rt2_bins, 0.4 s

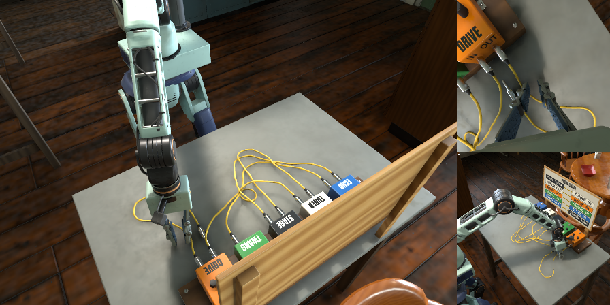R 616 -254 26, 18 -7 -98, -39 -92 -1, 22. Base. Camera 1004 -338 769, -56 35 -75, 55 83 -2

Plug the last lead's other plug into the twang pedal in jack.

0 128 128 129 128 128 128 255 128 128 128
